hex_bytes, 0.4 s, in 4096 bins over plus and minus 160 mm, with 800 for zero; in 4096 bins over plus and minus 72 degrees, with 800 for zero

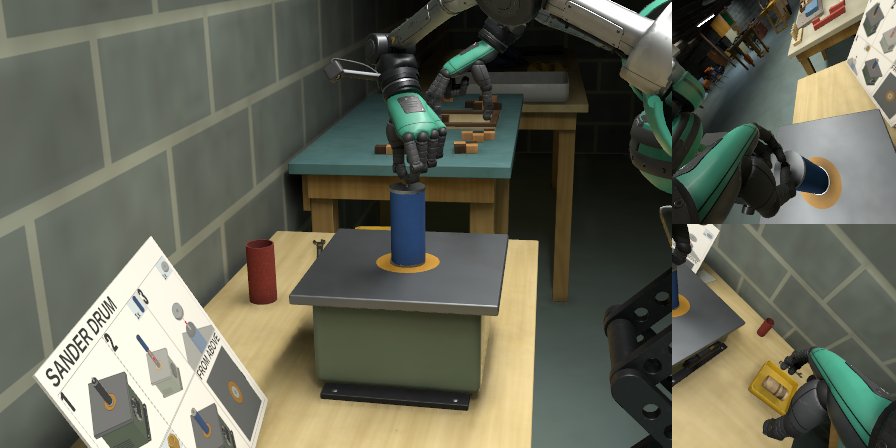R 226 293 1601, 1 100 1, -100 1 7, 76, tips 15 1 125, 24 92 126, 6 92 125, -10 40 66, -22 39 59. L 98 339 1279, 0 100 -1, -31 1 95, 3, tips 18 -34 106, 19 -57 108, 6 -45 63, -10 -43 56, -22 -42 51. Base. Camera 633, -1 30 95, 100 4 0

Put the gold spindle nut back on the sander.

80080080080080080035C8008008008008008008008008008008008008008008008037DB8098047F9C73FEE7FE7EE7F680880E7F0800800800800800800800800800800800800
